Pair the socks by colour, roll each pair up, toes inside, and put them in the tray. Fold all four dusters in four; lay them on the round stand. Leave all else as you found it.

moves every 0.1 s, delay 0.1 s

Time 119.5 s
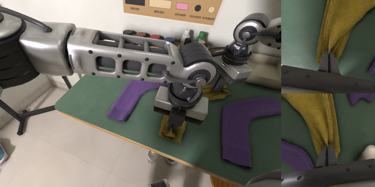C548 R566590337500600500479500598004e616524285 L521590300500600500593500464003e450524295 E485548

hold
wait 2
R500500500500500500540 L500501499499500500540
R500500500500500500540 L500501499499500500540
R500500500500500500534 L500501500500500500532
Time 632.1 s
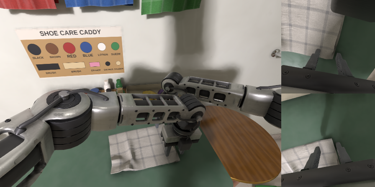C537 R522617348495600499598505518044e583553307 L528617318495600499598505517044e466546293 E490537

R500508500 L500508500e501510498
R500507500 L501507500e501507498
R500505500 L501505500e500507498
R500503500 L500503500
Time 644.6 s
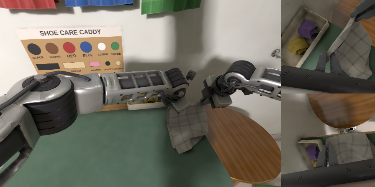C537 R565595362495588547510547412006e614542282 L534595358523584550549534420012e459538296 E490537

R500504504 L499504504
R500502501
hold
hold
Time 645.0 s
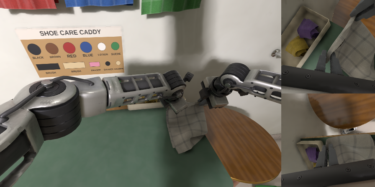C537 R565598365495588547510547412006e613544283 L533598360523584550549534420012e460540296 E490537

R501495498 L501495498500499499500
R501490495 L501490496500499498500
R502484492499500500500 L501485493499499498500
R502481490498500500500 L502481491498499497500
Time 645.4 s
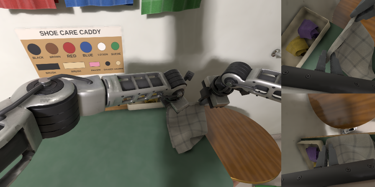C537 R565596363495588547510547412006e614543282 L534596359524583550550534420012e459539296 E490537

R503479489498500500500 L503479489497499496500
R504479487498500500500 L503479487497499496500
R504479486497500500500 L503479487498498496500
R504479486 L504479486498498497500
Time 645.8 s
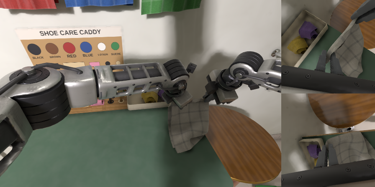C537 R566586358495590544511544411006e617539279 L535586354528584547553527420012e455533297 E490537

R504480485498500500500 L504479485497499497500
R504480485497500500500 L504480484497499497500
R504480484497500500500 L504480484497500498500
R504480484497500500500 L504481485497501499500
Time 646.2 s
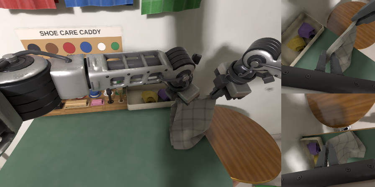C537 R568577351495591540511541409006e619536275 L537577347530584544556522420012e452528297 E490537

R505481484497500499500 L504481484497501499500
R505481484497500499500 L504481483497501499500
R505482482496500500500 L504481483497501500500
R505483481496500500500 L505483481497501500500
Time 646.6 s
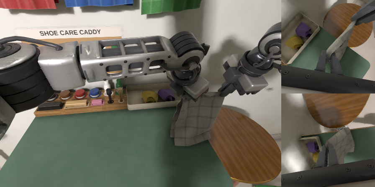C537 R569570345495593537511537408006e620535273 L538570341532585541555518419012e452525297 E490537

R506486480497500499500 L506486479497501500500
R506490478497500499500 L506490477497501500500
R506495475496500500500 L505494476497502500500
R506498474495500500500 L505498474496502499500
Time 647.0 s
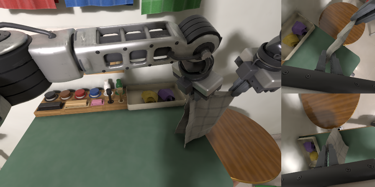C537 R572563336496594533512533406006e622533268 L541563332533587537554515417012e452521297 E490537

R504500474495500499500 L504500474495502499500
R503500474495500499500 L503500474496502500500
R503500475495500499500 L503500475496502500500
R503500477496500499500 L503500476496501499500
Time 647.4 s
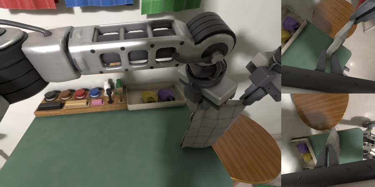C537 R573563324496596526512526404006e624531261 L542563321535589530551509415012e452520296 E490537

R502501481497500500500 L502501481497501499500e500505501
R501501487498500500500 L501500487498501500500
R501500493 L500500493
hold
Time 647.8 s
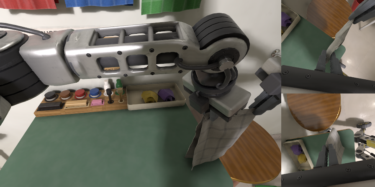C537 R574563316497598521512522403006e625530255 L543563312536590526550505413012e452521297 E490537

hold
hold
hold
L500500500
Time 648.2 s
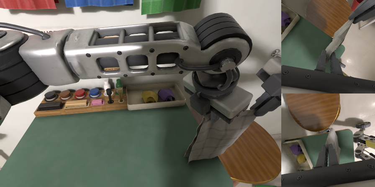C537 R574563315497598521512522403006e625530255 L543563312536590526550505413012e452521297 E490537

hold
hold
hold
hold
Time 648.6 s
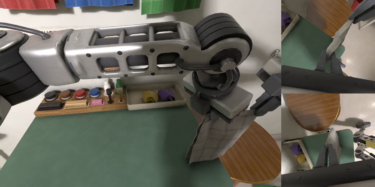C537 R574563315497598521512522403006e625530255 L543563312536590526550505413012e452521297 E490537

hold
hold
hold
hold
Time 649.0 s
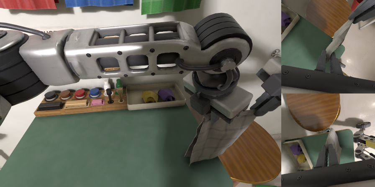C537 R574563316497598521512522403006e625530255 L543563312536590526550505413012e452521297 E490537

hold
hold
hold
hold
